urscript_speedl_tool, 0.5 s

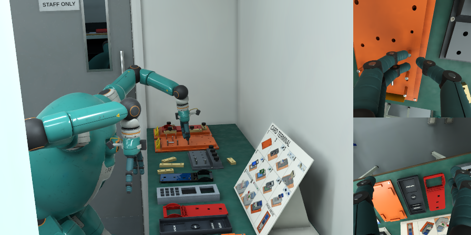R -157 549 1335, 0 100 1, 12 -1 99, 126, tips 0 -75 146, 12 74 147, -12 74 147. L 29 651 2115, 10 99 11, 13 10 -99, 11, tips 0 15 146, 12 -15 147, -12 -10 145. Base. Camera 720, -1 25 97, 100 4 0

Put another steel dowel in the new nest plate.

speedl(in_tool([0.000, 0.000, 0.000, 0.00, 0.00, 0.00]), a=5) # right
rq_move(0) # right
set_thumb([0.000, 0.000, 0.000]) # right
set_index([0.000, 0.000, 0.000]) # right
set_middle([0.000, 0.000, 0.000]) # right
speedl(in_tool([0.002, 0.195, -0.026, -0.06, -0.02, 0.13]), a=5) # left
rq_move(225) # left
set_thumb([0.000, 0.000, 0.000]) # left
set_index([0.000, 0.001, -0.002]) # left
set_middle([0.000, -0.002, 0.001]) # left
set_base([0.000, 0.000, 0.000])
